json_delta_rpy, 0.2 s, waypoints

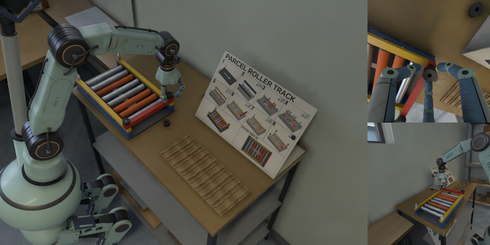R 475 45 97, 1 1 -100, 21 -98 -1, 40, tips 0 -28 146, 25 14 146, -24 14 147. Base. Camera 83 -930 1108, 28 60 -75, 90 -43 0

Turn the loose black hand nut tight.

{"arm": {"position": {"x": 0.6, "y": -0.8, "z": -0.1}, "rotation": {"roll": -0.2, "pitch": 0.1, "yaw": 30.0}, "thumb": {"thumb_x": 0.0, "thumb_y": -0.3, "thumb_z": 0.0}, "index": {"index_x": -0.6, "index_y": -0.6, "index_z": -0.1}, "middle": {"middle_x": 0.1, "middle_y": 0.1, "middle_z": 0.2}}, "base": {"forward": 0.0, "left": -0.1, "turn_left": 0.0}}
